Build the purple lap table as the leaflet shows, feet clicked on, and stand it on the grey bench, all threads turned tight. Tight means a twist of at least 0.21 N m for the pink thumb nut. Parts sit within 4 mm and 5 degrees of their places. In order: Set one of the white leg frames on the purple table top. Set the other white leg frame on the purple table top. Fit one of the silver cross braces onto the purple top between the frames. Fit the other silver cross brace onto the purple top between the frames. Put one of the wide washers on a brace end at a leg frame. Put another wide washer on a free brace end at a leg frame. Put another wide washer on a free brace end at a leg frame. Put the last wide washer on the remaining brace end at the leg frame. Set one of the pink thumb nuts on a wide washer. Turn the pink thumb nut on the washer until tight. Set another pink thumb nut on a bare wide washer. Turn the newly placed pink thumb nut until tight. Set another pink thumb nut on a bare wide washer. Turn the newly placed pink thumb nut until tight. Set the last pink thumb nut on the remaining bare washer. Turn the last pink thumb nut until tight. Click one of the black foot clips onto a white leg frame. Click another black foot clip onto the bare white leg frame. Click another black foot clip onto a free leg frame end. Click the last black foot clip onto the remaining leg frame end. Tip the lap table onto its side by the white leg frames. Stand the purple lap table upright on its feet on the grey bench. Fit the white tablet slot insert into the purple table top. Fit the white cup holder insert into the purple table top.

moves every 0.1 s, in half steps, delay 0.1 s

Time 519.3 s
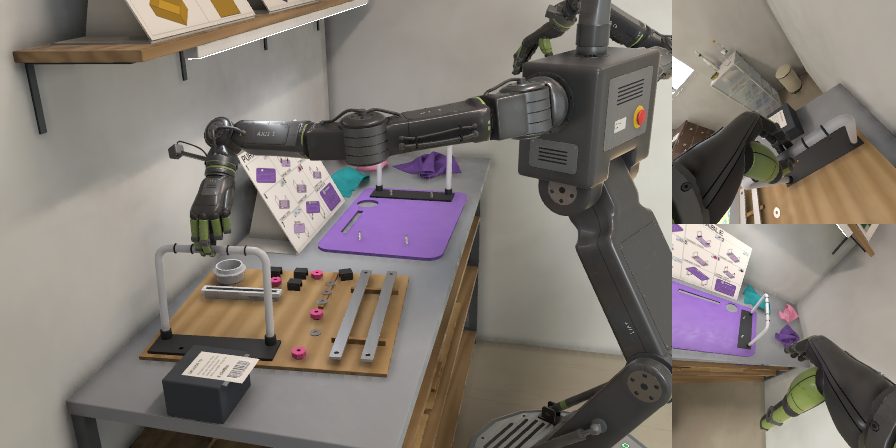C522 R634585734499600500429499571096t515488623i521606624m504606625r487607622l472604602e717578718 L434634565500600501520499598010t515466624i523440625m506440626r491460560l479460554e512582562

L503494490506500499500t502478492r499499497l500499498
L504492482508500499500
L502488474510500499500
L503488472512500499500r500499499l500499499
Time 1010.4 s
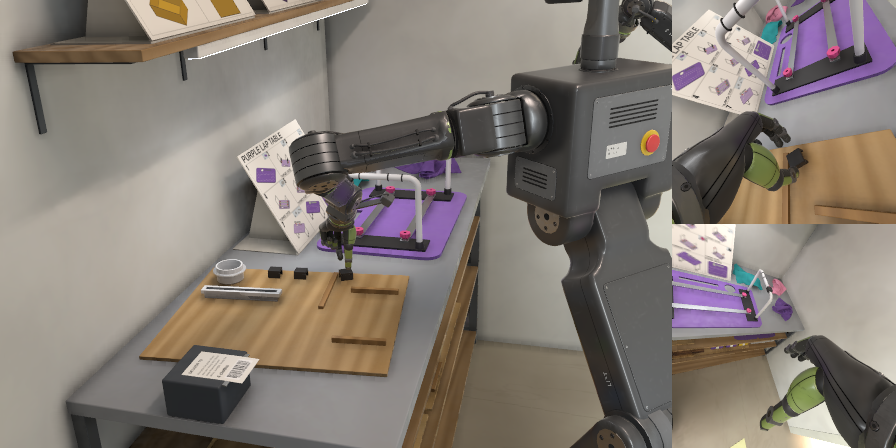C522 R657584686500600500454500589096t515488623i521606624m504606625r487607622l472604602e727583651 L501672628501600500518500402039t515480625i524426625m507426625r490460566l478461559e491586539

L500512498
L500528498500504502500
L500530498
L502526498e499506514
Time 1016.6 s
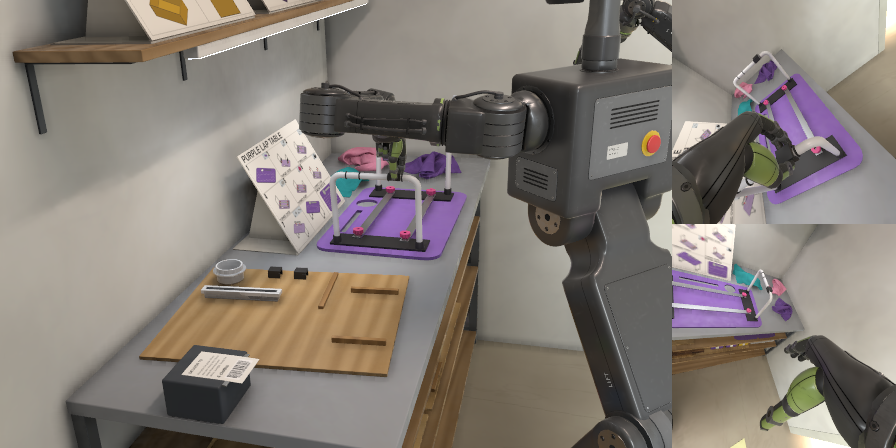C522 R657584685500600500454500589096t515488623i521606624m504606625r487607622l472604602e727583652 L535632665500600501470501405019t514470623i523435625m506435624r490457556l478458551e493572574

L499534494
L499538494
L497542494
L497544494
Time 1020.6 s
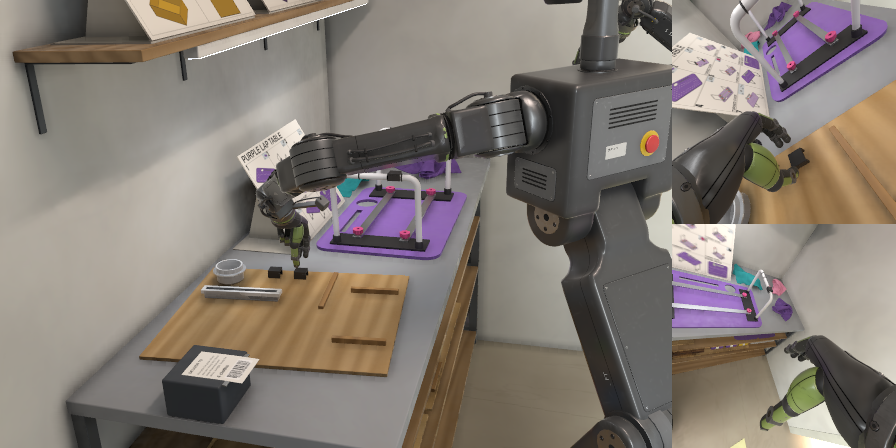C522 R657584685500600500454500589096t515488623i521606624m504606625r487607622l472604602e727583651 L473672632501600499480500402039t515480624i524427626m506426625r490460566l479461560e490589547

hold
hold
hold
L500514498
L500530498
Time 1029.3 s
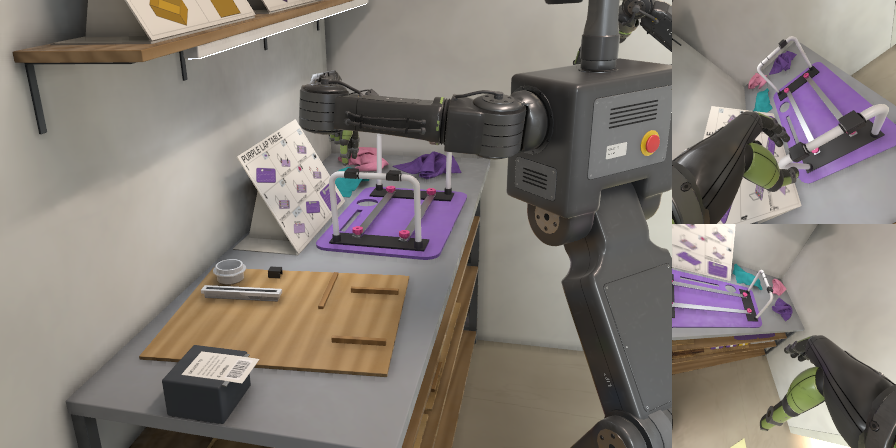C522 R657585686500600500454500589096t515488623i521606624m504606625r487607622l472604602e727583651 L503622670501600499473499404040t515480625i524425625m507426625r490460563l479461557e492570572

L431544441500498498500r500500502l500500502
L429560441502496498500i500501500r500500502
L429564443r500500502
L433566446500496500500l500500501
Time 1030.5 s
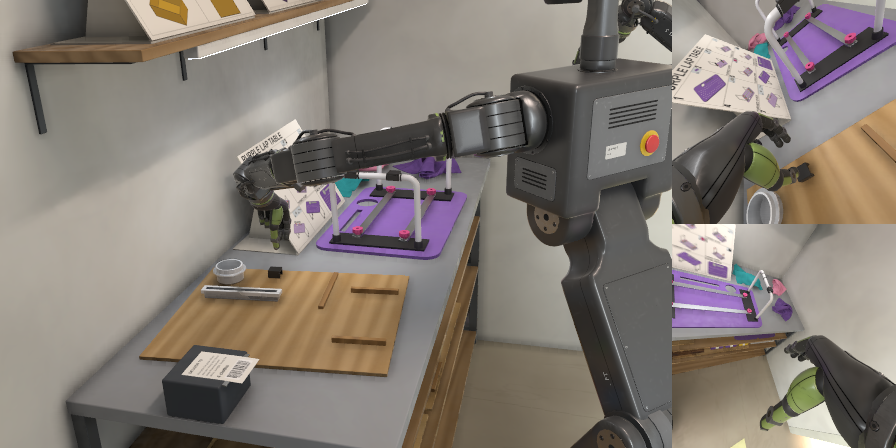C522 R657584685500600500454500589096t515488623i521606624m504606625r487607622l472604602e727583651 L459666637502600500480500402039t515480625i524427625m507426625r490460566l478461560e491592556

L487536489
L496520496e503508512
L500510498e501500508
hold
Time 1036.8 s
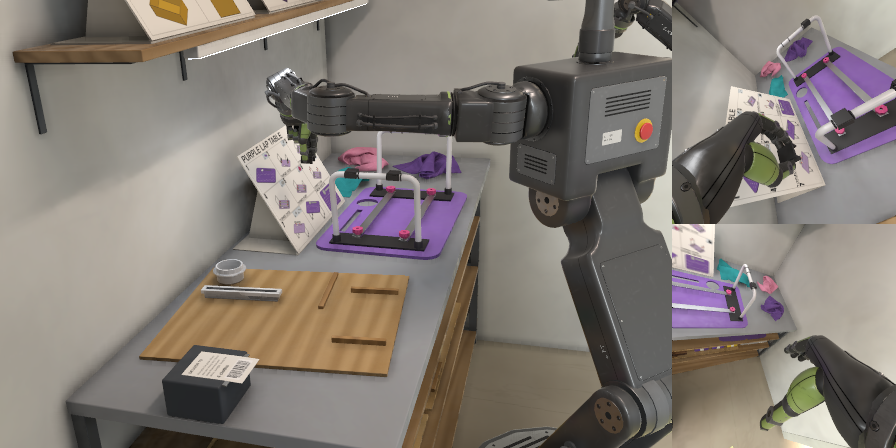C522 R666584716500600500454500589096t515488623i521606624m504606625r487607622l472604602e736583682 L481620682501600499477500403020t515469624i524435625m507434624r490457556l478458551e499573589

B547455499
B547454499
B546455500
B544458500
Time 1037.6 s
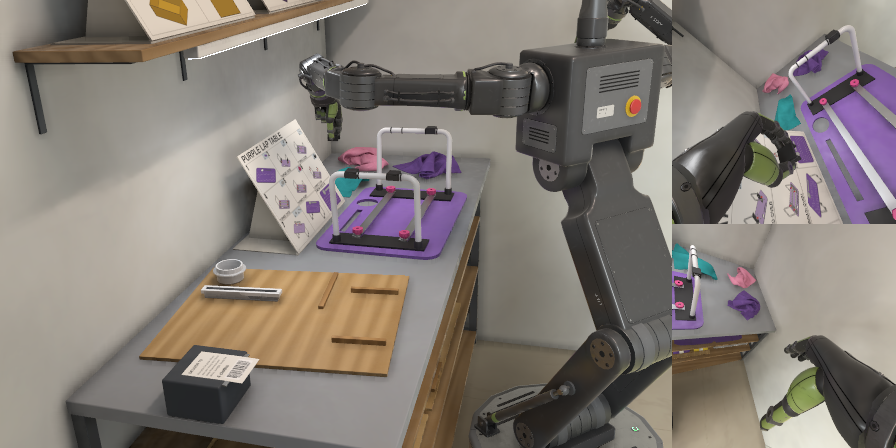C522 R682585766500600500454500589096t515488623i521606624m504606625r487607622l472604602e751583731 L497620732501600499476499403020t515469624i524435625m507434624r490457556l478458551e513573638

B518483500
B510490500
hold
hold
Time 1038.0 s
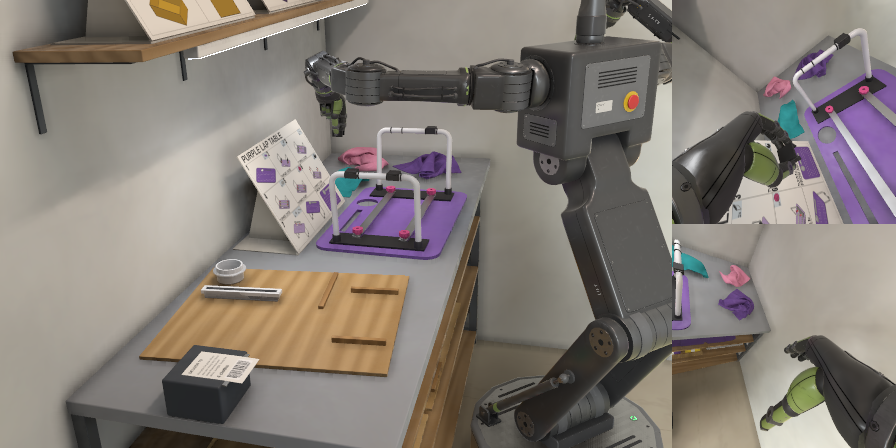C522 R684585773500600500454500589096t515488623i521606624m504606625r487607622l472604602e754583738 L499620739501600499476499403020t515469624i524435625m507434624r490457556l478458551e516573645

hold
hold
hold
hold
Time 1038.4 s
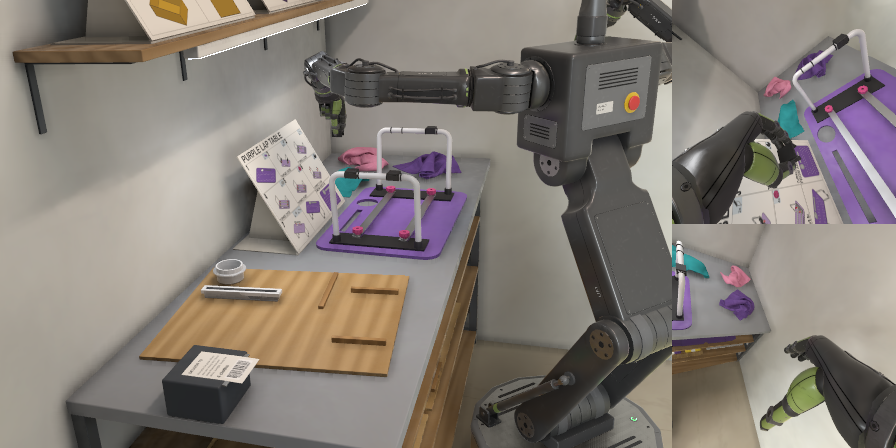C522 R683584772500600500454500589096t515488623i521606624m504606625r487607622l472604602e753583738 L498620738501600499476500403020t515469624i524435625m507434624r490457556l478458551e516573645

hold
hold
hold
hold
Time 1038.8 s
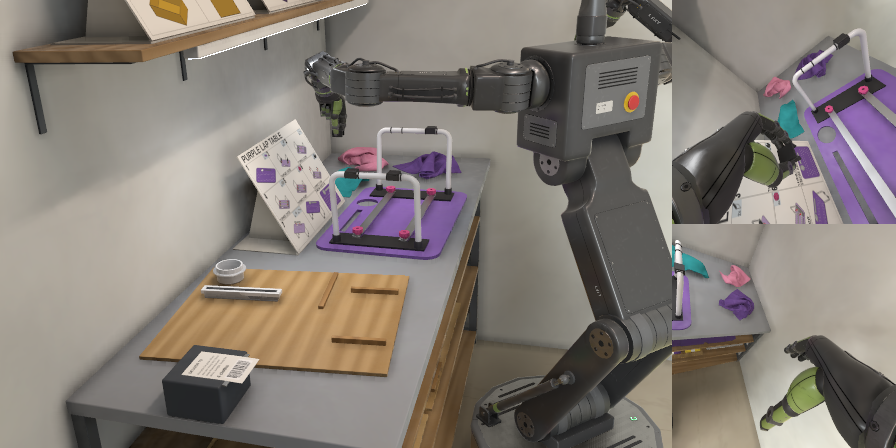C522 R683584772500600500454500589096t515488623i521606624m504606625r487607622l472604602e753583738 L499620739501600499476499403020t515469624i524435625m507434624r490457556l478458551e516573645

L515498513
L533500533
L551498551500502500500
L566496566
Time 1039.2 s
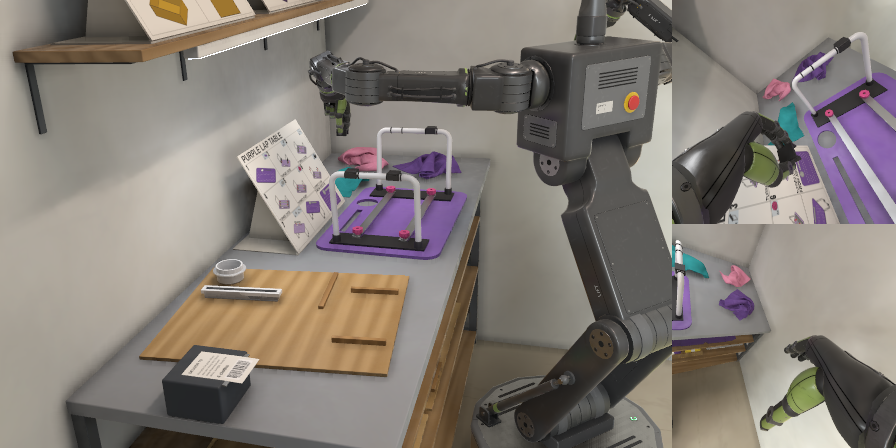C522 R683584772500600500454500589096t515488623i521606624m504606625r487607622l472604602e753583738 L505621745501600499476499403020t515469624i524435625m507434624r490457556l478458551e516573650

L576494573500504500500e514492564
L579494576502506500500e520486570
Re496502504 L579492578502506500500
L579494576
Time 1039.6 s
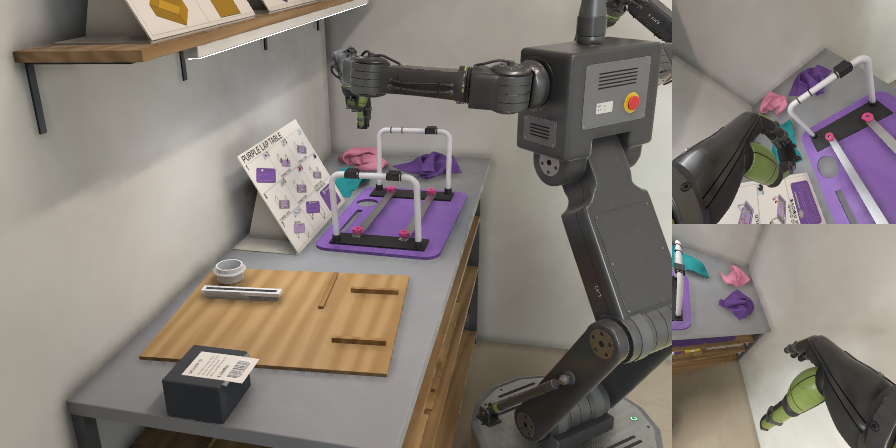C522 R683585772500600500454500589096t515488623i521606624m504606625r487607622l472604602e753584738 L522620763501600499472499404020t515469624i524435625m507434624r490457556l478458551e520570665

L579492576502504500500
L577500575502506500500
L572502571502506500500
L563510562
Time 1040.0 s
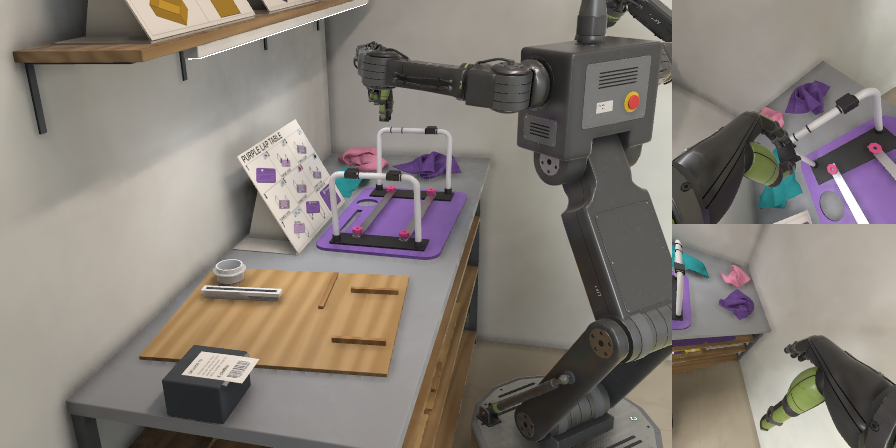C522 R683585772500600500454500589096t515488623i521606624m504606625r487607622l472604602e753583738 L539620780501600499469500405020t515469624i524435625m507434624r490457556l478458551e529570682

L540520540500502500500
L519524516
L504518502502502500500t506463482m498519492
L500512498
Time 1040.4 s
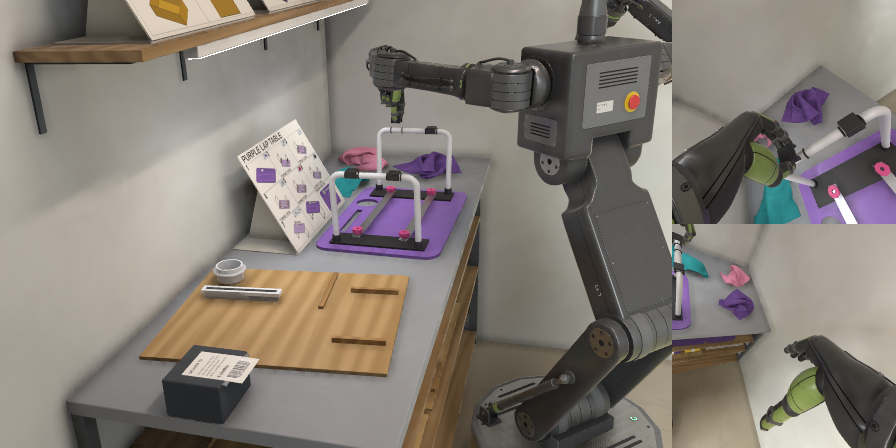C522 R684585772500600500454500589096t515488623i521606624m504606625r487607622l472604602e753583738 L545625786501600499467500405020t515469624i524435625m507434624r490457556l478458551e533573688

hold
hold
hold
L498500496
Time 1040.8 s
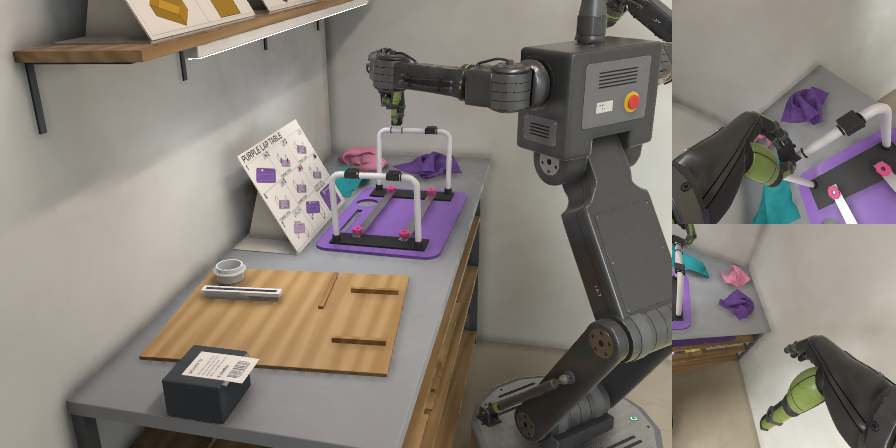C522 R683585772500600500454500589096t515488623i521606624m504606625r487607622l472604602e753583738 L545626786501600499467500406020t515469624i524435625m506435625r490457556l478458551e533574688

L498504496
L498508496
L498510496
L498510498
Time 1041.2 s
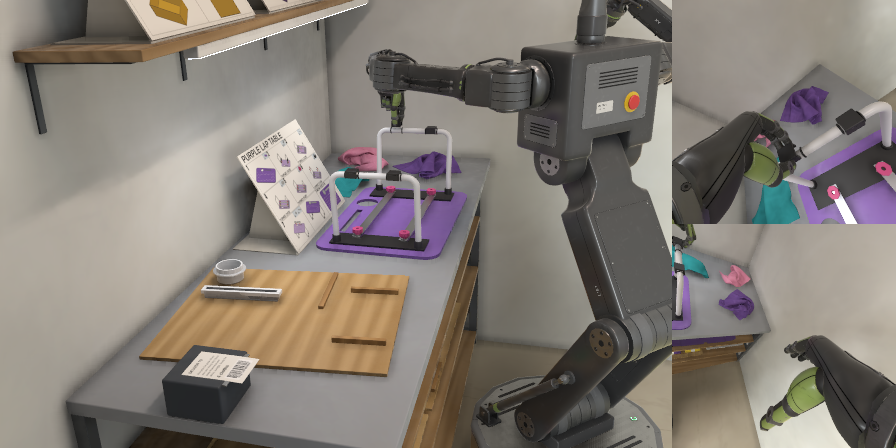C522 R683585772500600500454500589096t515488623i521606624m504606625r487607622l472604602e753583738 L545628786501600500467500406020t515469624i524435625m506435625r490457556l478458551e533575688

L500510498
L500508496
L500508496
L498508496
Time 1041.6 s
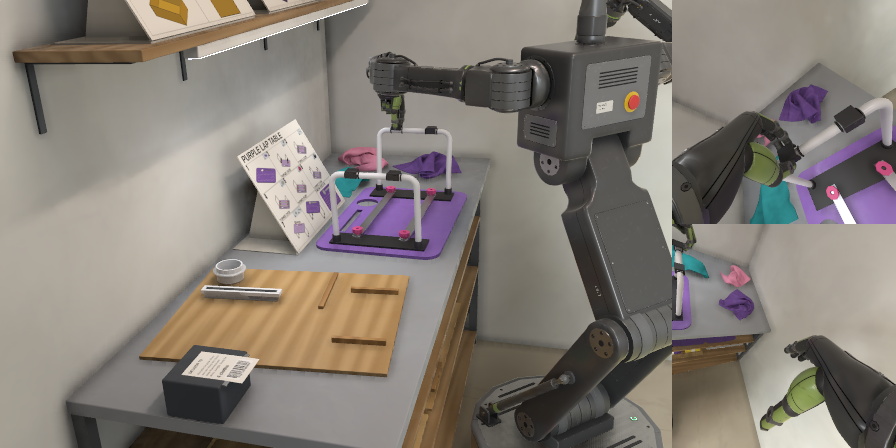C522 R683585772500600500454500589096t515488623i521606624m504606625r487607622l472604602e753583738 L545630786501600500467500406020t515469624i524435625m506435625r490457556l478458551e533576688

L498510496
L498510498t504463482e500502502
L500510496e500500502
L500512496500500502500
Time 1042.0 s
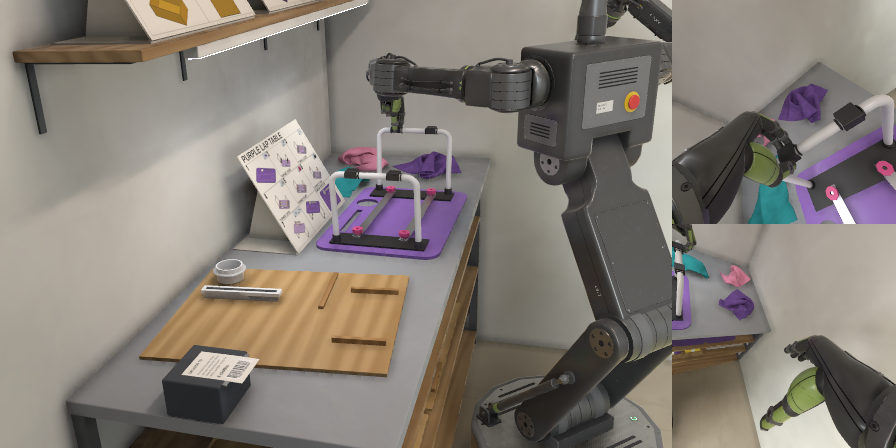C522 R684584772500600500454500589096t515488623i521606624m504606625r487607622l472604602e753583738 L545631786501600500467501406020t515469624i523435625m506435625r490457556l478458551e533576688

L498518496
L498522496
L498526496498500500500
L498530496
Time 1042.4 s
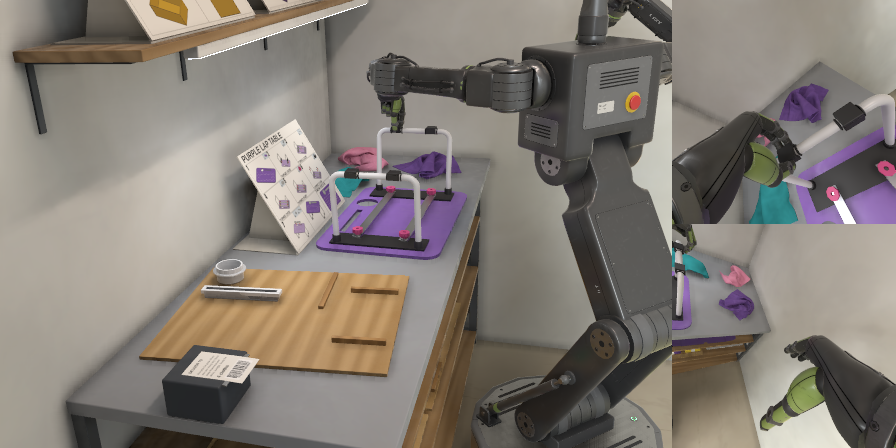C522 R684584772500600500454500589096t515488623i521606624m504606625r487607622l472604602e753583738 L545632786501600501467502405019t515470624i523435625m506435625r490457556l478458551e533577688

L498536496
L498540496
L498542496
L498546496
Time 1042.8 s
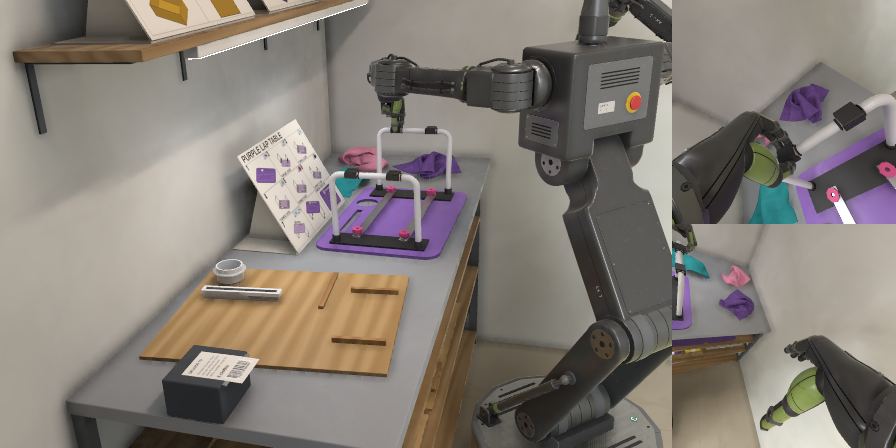C522 R684584772500600500454500589096t515488623i521606624m504606625r487607622l472604602e753583738 L545632786501600502468502405019t515470624i523436625m506436624r490457556l478458551e534578689

L498552496
L497556494i498519493
L496502504500500500500
hold
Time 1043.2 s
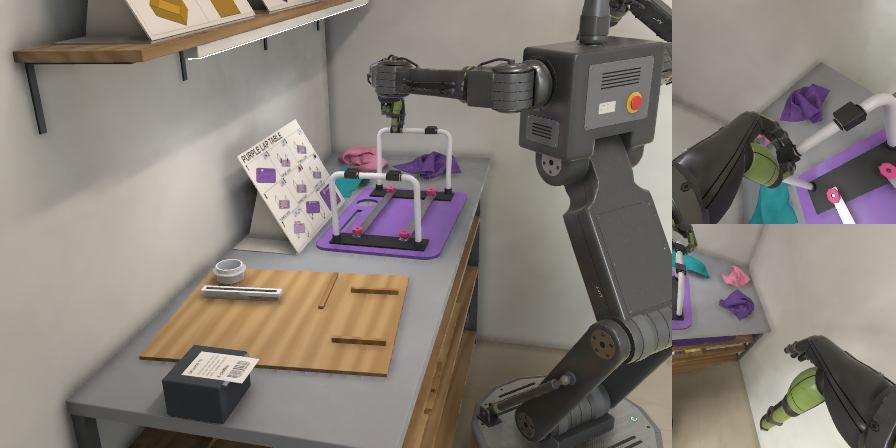C522 R684584772500600500454500589096t515488623i521606624m504606625r487607622l472604602e753583738 L545632786501600502468502405020t515470624i524436625m506436624r490457556l478458551e534578689

hold
hold
hold
hold
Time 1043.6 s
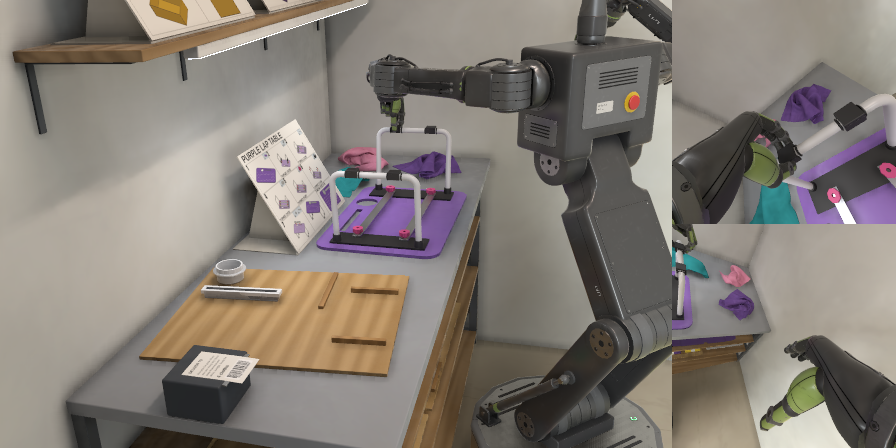C522 R684584772500600500454500589096t515488623i521606624m504606625r487607622l472604602e753583738 L545632787501600503468503405020t515471624i525436625m506436624r490457556l478458551e533578688

hold
Rr500498500
Ri501500500m501500500r500475500l501490505
Ri502500500m502500500r501445484l504460505
Rr502440459l507438484
Ri502500500r502461446l506447457
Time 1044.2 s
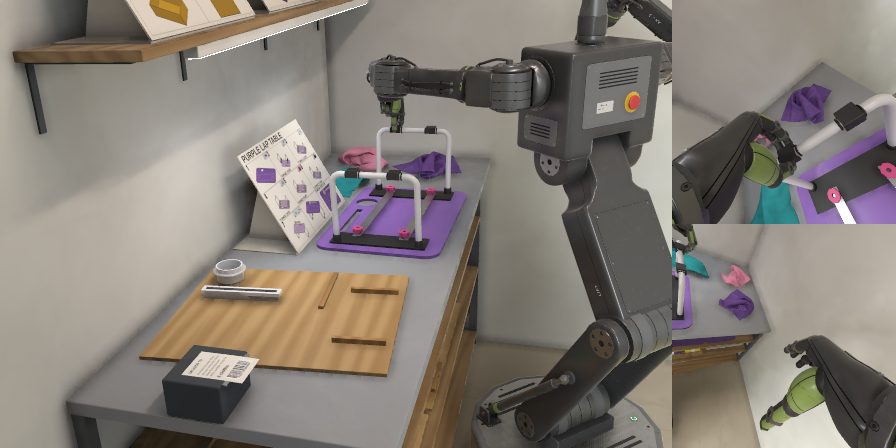C522 R684584772500600500454500589096t515488623i522605624m505606625r488565615l474578610e753583738 L545632787501600503468503405020t515471624i525436625m506436624r490457556l478458551e533578688

Rr501487461l503475456
Rr501499483l500497472
Rr501500496l500500493
Rt500506501i500491501m500493500l501501496 Lt503471489i497513496m500513495
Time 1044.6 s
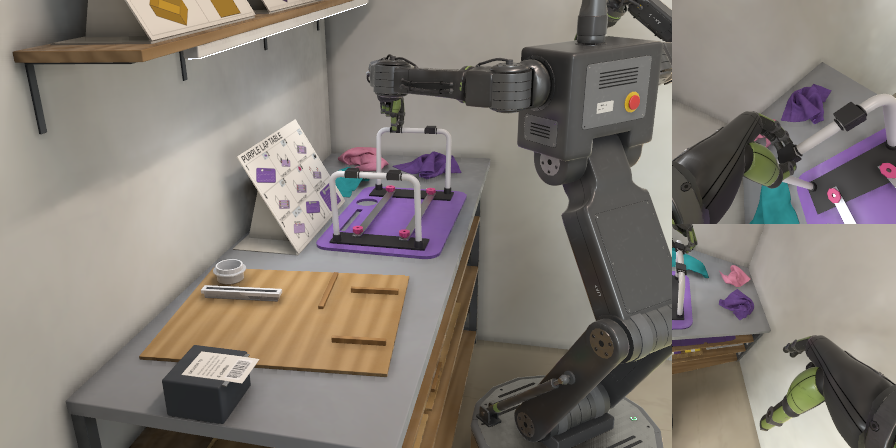C522 R684585772500600500454500589096t515488623i524605624m506606625r490540567l478539562e753583738 L545632787501600503468503405020t515471624i525436625m506436624r490457556l478458551e533578688

Rt500512501i500485501m500488500r500500499 L499504494498500500500t501491498i499504499m500504499
Rt500513501i500486500m500488500 L499500490496502500500t500501500i500499500m500499500
Rt500513500i500489500m500488500l500500499 L499498490496502500500t500504500i501497500m499497500
Rt500512500i500488500m500488500 L499496488t500507500i501496500m500496500
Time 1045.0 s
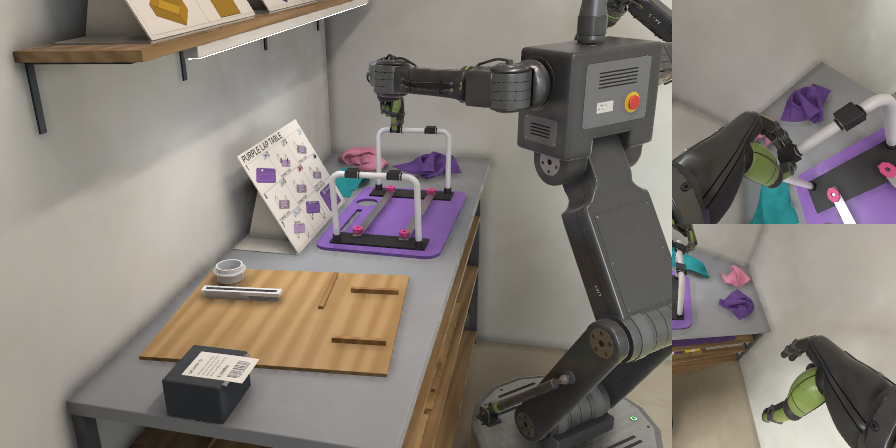C522 R684585773500600500454500589077t515500624i524590625m506594625r490540566l479539560e753583738 L545632787501600501467501405023t515472624i524433625m506433625r490457556l478458551e533577688

Rt500513500i500487500m500488500 L499492488498500500500t500510500i500492500m500492500r500501502l500501501
Rt500513500i500488500m500488500 L501484490t500506501i499492500m500492500r500502506l501502505
Rt500511500i500495500m500488500 L503466494498500500500t500503500i499493499m500494499r500502504l501502507
Rt500509500i500495500m501493500 L498448496498500498500i499500500m500499500r500502507l501502505
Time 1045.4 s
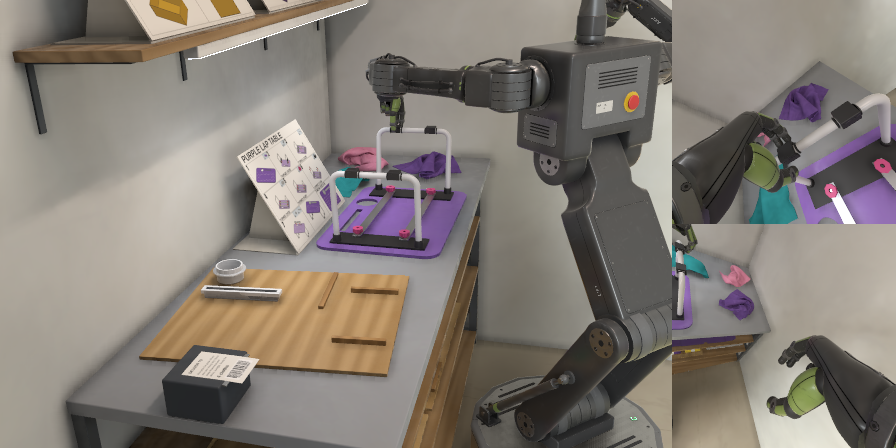C522 R683584772500600500454500589047t515515624i524575625m506579625r490540566l479539560e753583738 L545630785501600500467500405041t515480624i524425625m506425625r490458559l478459554e533575688

Rt500502500i500496500m501495500 L494440495499498494500i500503500m500502500l500500503
Rt500502500i500497500m500497500 L489442491497494490500m500503500r500501505l500500502e502472500
Rt500504499i500497499m500496499 L481452484496488482500m500502500r500500502l500500502
Rt501516496i499492498m499491497r500500498l500500498 L476468478494484475500
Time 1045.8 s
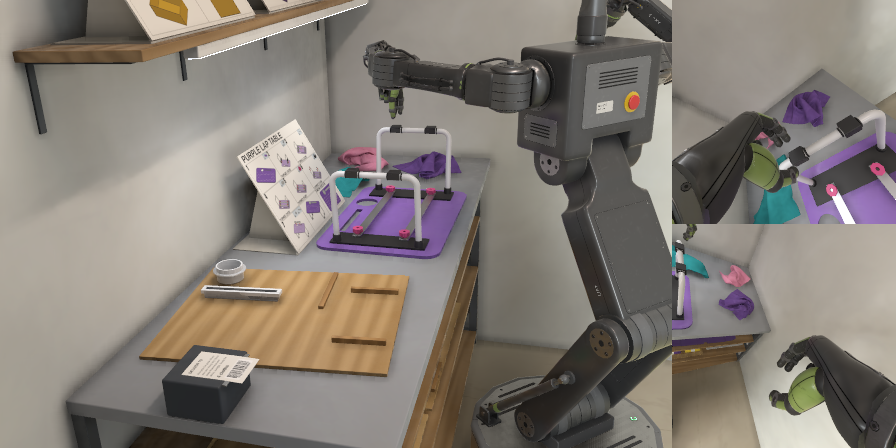C522 R684585772500600500454500589036t515521624i524571625m506572625r490540566l479539560e753583738 L543617785507600498471500404039t515480624i524426625m506426625r490460565l478460558e532570687

Rt500505499i500497499m500497499r500500499l500500499 L474482474493482471500
Rt500497501i500502501m500502501r500500501l500500501 L474486476493482471500
Rl500500501 L478490478494482473500
Rr500500501 L478490478496484476500
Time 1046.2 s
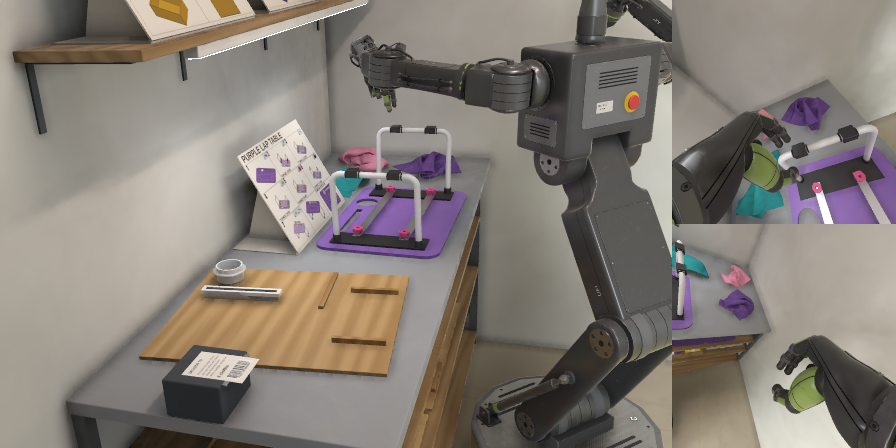C522 R683584772500600500454500589028t515526624i524569625m506569625r490540566l479539559e753583738 L539613780528596495484500401039t515480624i524427625m506426625r490460566l478461559e530572683

L482492480498486476500
Ri500501500 L482494480498486478500
L484494482500488480500
L484494482500488480500
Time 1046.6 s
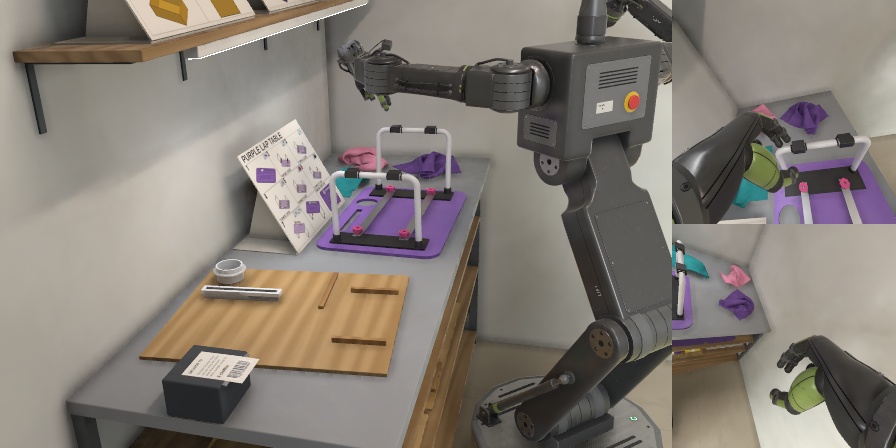C522 R683584772500600500454500589033t515523624i524571625m506571625r490540566l478539560e753583738 L535612776545589498495500400039t515480624i524427625m506426625r490460566l478461559e527574679

L486496483500488480500
L487496487500488482500
L495502493499492486500
L500506498501494490500
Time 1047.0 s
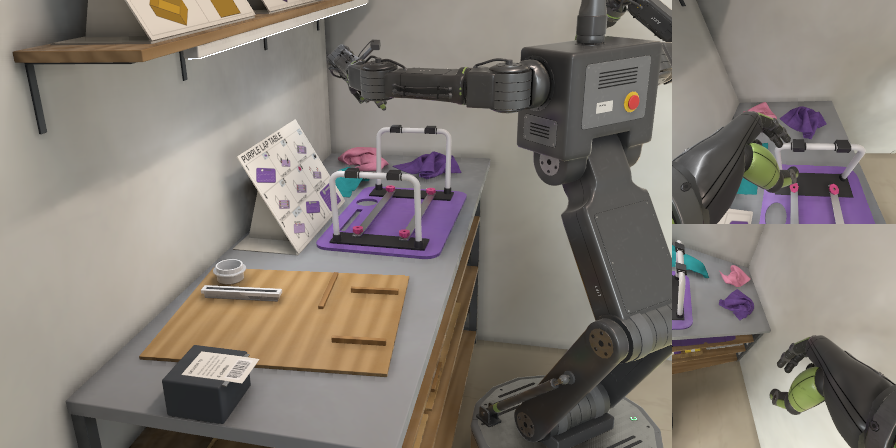C522 R683584772500600500454500589033t515523624i524571625m506571625r490540566l478539560e753583738 L532611774558582502504500400039t515480624i524427625m506426625r490460566l478461559e525577676

L504506500
L506504501500498498500
L506502501
hold
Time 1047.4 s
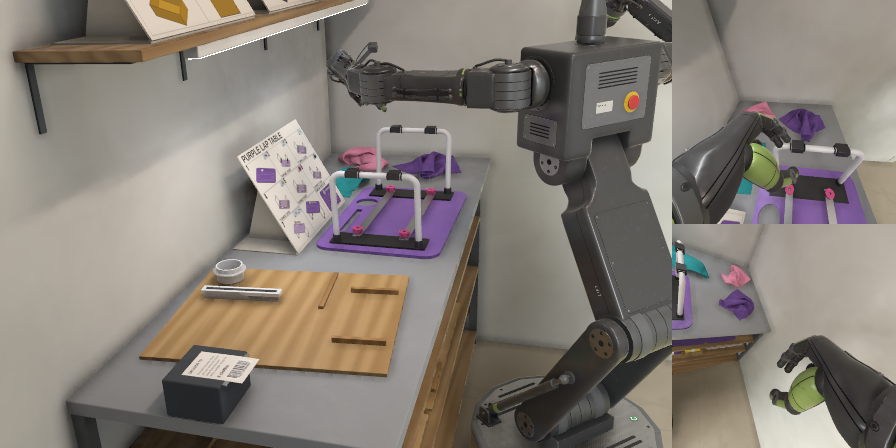C522 R683584772500600500454500589033t515523624i524571625m506571625r490540566l478539560e753583738 L533612774561580503506500400039t515480624i524427625m506426625r490460566l478461559e525578675

hold
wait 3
R501496494 L500498496
hold
L498498496
